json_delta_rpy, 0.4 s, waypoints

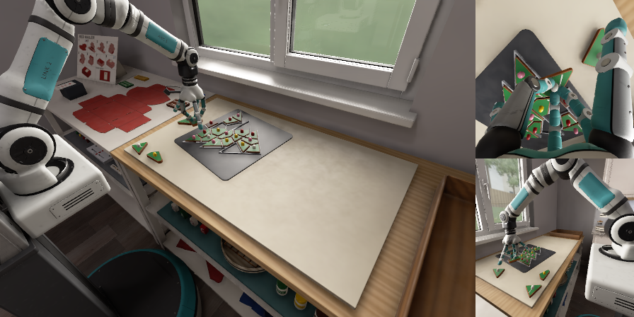R 623 63 87, -8 2 -100, 98 -17 -8, 10, tips 0 -14 147, 104 -34 137, 7 10 147, -8 11 146, -102 -33 138. Base. Camera 50 -716 613, 56 53 -63, 64 -76 -7

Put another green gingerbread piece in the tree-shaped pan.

{"arm": {"position": {"x": 52.6, "y": -47.2, "z": 0.0}, "rotation": {"roll": -0.5, "pitch": -0.2, "yaw": 36.2}, "grip": 0.00, "thumb": {"thumb_x": 0.0, "thumb_y": 4.1, "thumb_z": -1.8}, "index": {"index_x": 2.7, "index_y": -0.1, "index_z": -1.5}, "middle": {"middle_x": -2.1, "middle_y": -4.0, "middle_z": -2.1}, "ring": {"ring_x": 1.7, "ring_y": -2.8, "ring_z": -0.8}, "little": {"little_x": 0.4, "little_y": 0.0, "little_z": 0.2}}, "base": {"forward": 0.0, "left": -0.4, "turn_left": 0.0}}
